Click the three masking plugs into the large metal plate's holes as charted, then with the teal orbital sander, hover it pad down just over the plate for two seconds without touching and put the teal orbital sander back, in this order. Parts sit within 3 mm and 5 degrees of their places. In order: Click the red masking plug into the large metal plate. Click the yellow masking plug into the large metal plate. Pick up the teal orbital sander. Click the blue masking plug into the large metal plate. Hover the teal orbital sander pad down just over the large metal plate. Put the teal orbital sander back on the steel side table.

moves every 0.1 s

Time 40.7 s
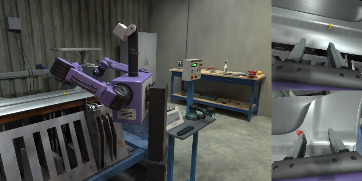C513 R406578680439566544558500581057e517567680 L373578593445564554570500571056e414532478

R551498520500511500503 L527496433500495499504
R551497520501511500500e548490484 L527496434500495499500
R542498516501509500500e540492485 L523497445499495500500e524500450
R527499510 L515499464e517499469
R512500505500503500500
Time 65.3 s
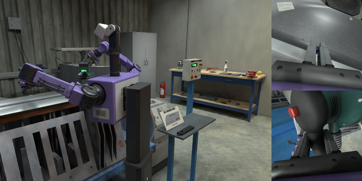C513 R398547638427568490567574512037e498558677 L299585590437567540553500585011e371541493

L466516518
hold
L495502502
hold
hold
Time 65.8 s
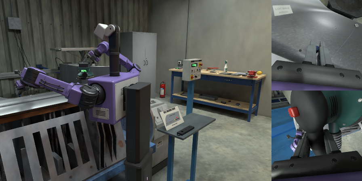C513 R398547638427568490567574512037e498558677 L290589595436567537550500586011e370545503

hold
L493503488
L486506478
L482510470501500501500
L484513471
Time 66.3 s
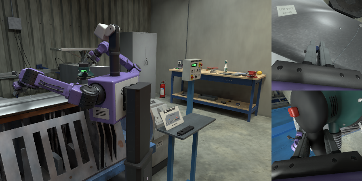C513 R398547638427568490567574512037e498558677 L287591590436567537551500586011e369547499

L489517478
L495518488
L499513495
L501506499
L501501499
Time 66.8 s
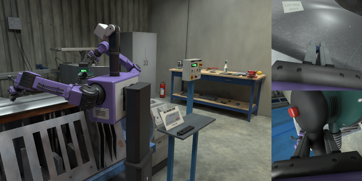C513 R398547638427568490567574512037e498558677 L284597585436567538551500586011e368550496

hold
hold
hold
hold
L502498501
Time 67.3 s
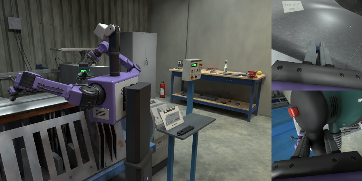C513 R398547638427568490567574512037e498558677 L284597585436567538551500586011e368550496

hold
hold
hold
hold
L501503498
L501507497
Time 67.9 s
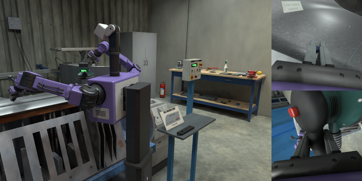C513 R398547638427568490567574512037e498558677 L284597585436567538551500586011e368550496

L501511497
L500511497
L500512498500500499500
L500513499499500498500
L500513500499500498500
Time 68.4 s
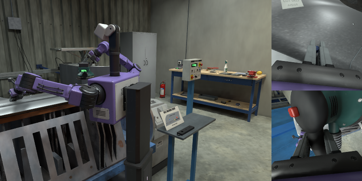C513 R398546638427568490566574512037e498558677 L284601585436567538551500586011e367551496

L500517500498500497500
L499518500
hold
hold
hold
L501511499500500499500
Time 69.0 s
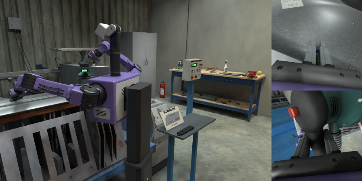C513 R399546638427567490566574512037e498558677 L284601585436567537551500586011e367552497

L502505498500500500500
L502500498500500500500
L502497498500500500500
L502496498
hold
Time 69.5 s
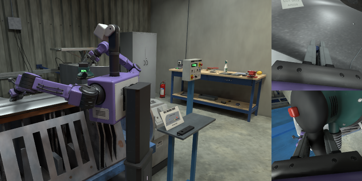C513 R398547638427568490567574512037e498558677 L284601585436567538551500586011e367551496

hold
L502496499500500500521
hold
hold
hold
R499497497 L501496498501500500503
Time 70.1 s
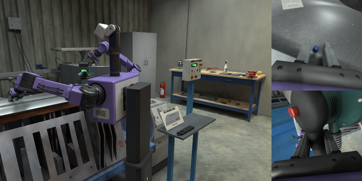C513 R398546638427568490566574512037e498558677 L284600585436567538551500586032e368551496

R483498487 L503482497
R464500475 L506465494501500500504
R450501464500500501500 L513456485
R443502459 L518457474500500500503
R442502458 L526467460
